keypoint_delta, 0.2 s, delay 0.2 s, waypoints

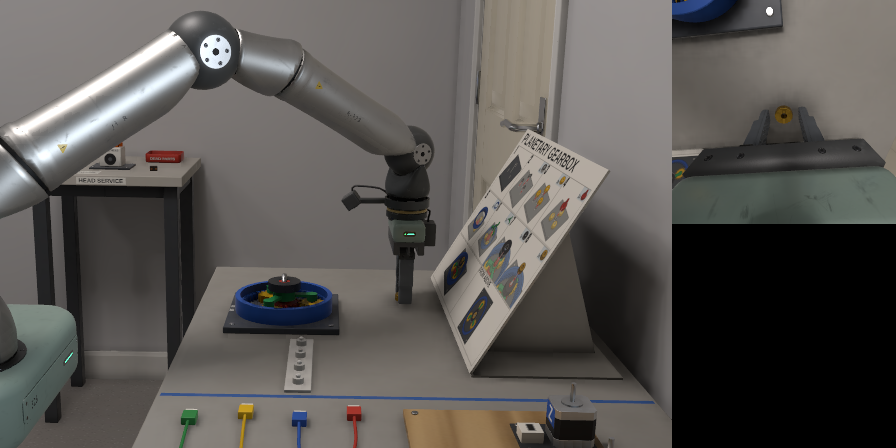R 116 403 1291, 0 100 0, -1 0 100, 41. Base. Camera 422, 0 22 97, 100 -2 0

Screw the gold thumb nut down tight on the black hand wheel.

R500504500500500500500500500 B500500500
